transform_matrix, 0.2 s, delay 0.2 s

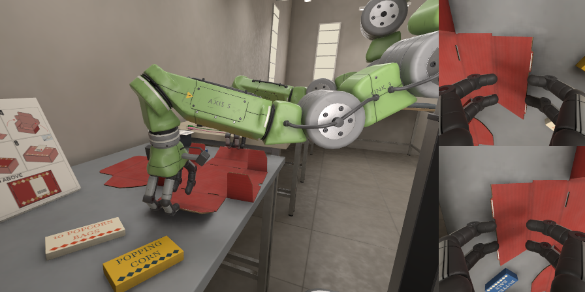R 522 -248 35, 2 22 -98, 8 97 22, 42, tips 18 -29 130, 18 29 131, -18 29 131, -18 -29 130. L 564 239 37, -2 -23 -97, 9 97 -23, 42, tips 18 29 130, 18 -29 131, -18 -29 131, -18 29 130. Base. Camera 344 706 300, 24 -94 -25, -97 -25 2
right matrix: -0.997 0.080 0.016 0.522 0.082 0.973 0.217 -0.248 0.002 0.218 -0.976 0.035; gripper: 0.042; thumb: 0.018 -0.029 0.130; index: 0.018 0.029 0.131; middle: -0.018 0.029 0.131; ring: -0.018 -0.029 0.130
left matrix: -0.996 0.086 -0.017 0.564 0.087 0.970 -0.228 0.239 -0.003 -0.228 -0.974 0.037; gripper: 0.042; thumb: 0.018 0.029 0.130; index: 0.018 -0.029 0.131; middle: -0.018 -0.029 0.131; ring: -0.018 0.029 0.130
base: 0.000 0.000 0.000

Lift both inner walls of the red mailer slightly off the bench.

right matrix: -0.996 0.087 0.012 0.521 0.088 0.986 0.139 -0.247 0.000 0.139 -0.990 0.045; gripper: 0.051; thumb: 0.018 -0.035 0.135; index: 0.018 0.037 0.137; middle: -0.018 0.037 0.137; ring: -0.018 -0.037 0.137
left matrix: -0.996 0.087 -0.014 0.548 0.088 0.986 -0.144 0.247 0.001 -0.145 -0.989 0.038; gripper: 0.041; thumb: 0.018 0.028 0.130; ring: -0.018 0.029 0.131
